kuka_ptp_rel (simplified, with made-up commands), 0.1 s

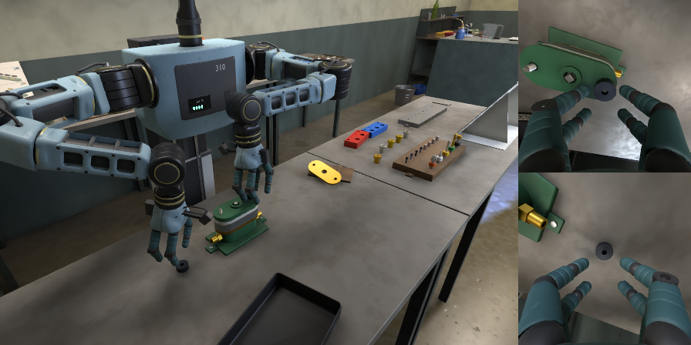R joints 102 76 -122 134 -100 80 -66, 315 -280 61, -10 -7 -99, 56 -83 0, 39, tips 18 -28 131, 19 27 131, -19 26 131, -19 -27 131. L joints 87 10 -93 110 -101 90 -154, 341 -45 117, 11 3 -99, -26 97 0, 37, tips 19 26 131, 19 -27 131, -19 -26 131, -19 27 131. Torso joints 732. Base. Camera 834 -503 554, -63 60 -49, 70 72 -2

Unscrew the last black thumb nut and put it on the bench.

L: GRIP(14.0)
L: SET_thumb({thumb_x 0.0, thumb_y -8.9, thumb_z -3.0})
L: SET_index({index_x 0.0, index_y 15.8, index_z -5.0})
L: SET_middle({middle_x 0.0, middle_y 15.8, middle_z -5.0})
L: SET_ring({ring_x 0.0, ring_y -15.7, ring_z -5.0})
